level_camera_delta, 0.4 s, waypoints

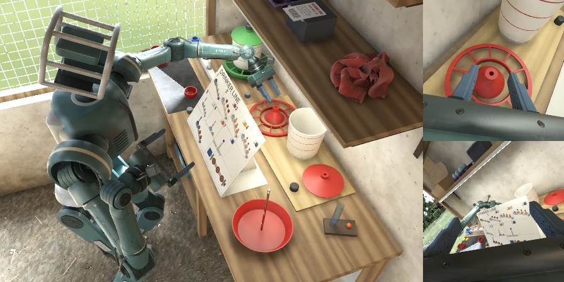R -84 901 773, 65 7 76, 67 42 -61, 110. L 276 1227 1353, 53 65 -54, -72 1 -70, 48. Base. Camera 1346, 1 75 67, 100 -2 0

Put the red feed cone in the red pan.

R500500500 L517552482499500501500 B500500500
